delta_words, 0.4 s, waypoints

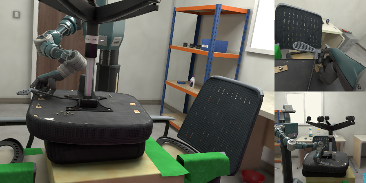R -385 321 1176, -15 93 -32, -97 -8 21, 2, tips 10 34 106, 26 58 108, 7 44 74, -10 41 67, -21 40 60. Camera 1144, 2 21 98, 99 -11 0

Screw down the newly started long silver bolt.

R up 2 tipaway 0 close 2t499502500i501497500m500500499r500500499l500500500
